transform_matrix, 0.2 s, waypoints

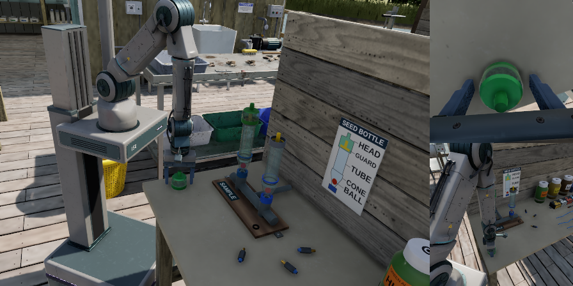R 358 -61 25, 1 0 -100, -90 -43 -1, 80. Camera 760 -965 701, -26 85 -46, 94 33 8
matrix: 0.434 -0.901 0.007 0.358 -0.901 -0.434 0.002 -0.061 0.002 -0.007 -1.000 0.025; gripper: 0.080

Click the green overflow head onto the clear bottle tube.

matrix: 0.434 -0.901 0.009 0.358 -0.901 -0.434 0.001 -0.062 0.003 -0.008 -1.000 0.025; gripper: 0.049
